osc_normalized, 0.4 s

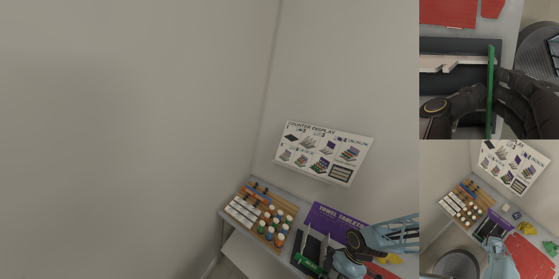R 401 -318 81, -5 3 -100, -86 51 5, 8, tips 0 -16 175, 30 15 178, 0 15 178, -30 16 178. Base. Camera 31 217 953, 88 14 -46, 16 -99 0

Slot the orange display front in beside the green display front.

[0.036, 0.053, 0.260, 0.000, 0.000, 0.000, 0.83, 0.000, -0.021, 0.007, 0.000, 0.012, 0.000, 0.000, 0.017, 0.000, 0.000, 0.017, 0.000, 0.000, 0.000, 0.000]
